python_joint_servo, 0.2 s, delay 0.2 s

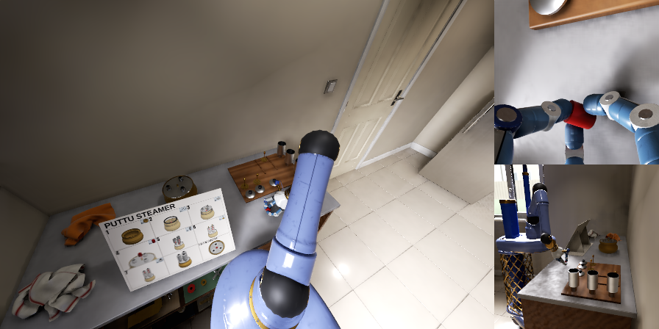R joints 46 45 -4 116 55 47 28, 400 -185 31, 31 49 -82, -48 -66 -58, 15, tips 0 -13 144, 16 7 145, -15 6 145. Torso joints 595. Base. Camera 15 116 785, 66 -31 -68, -42 -91 0
arm.servo_j([0.799, 0.782, -0.078, 2.021, 0.956, 0.821, 0.484])
arm.gripper.move(0.015)
arm.move_thumb(0.000, -0.013, 0.144)
arm.move_index(0.016, 0.007, 0.145)
arm.move_middle(-0.015, 0.006, 0.145)
torso.move(0.595)
base.move(0.000, 0.000, 0.000)

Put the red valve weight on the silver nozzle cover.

arm.servo_j([0.536, 0.679, -0.191, 2.107, 0.882, 0.586, 0.768])
arm.gripper.move(0.000)
arm.move_thumb(0.000, -0.010, 0.142)
arm.move_index(0.002, 0.003, 0.139)
arm.move_middle(-0.001, 0.004, 0.139)
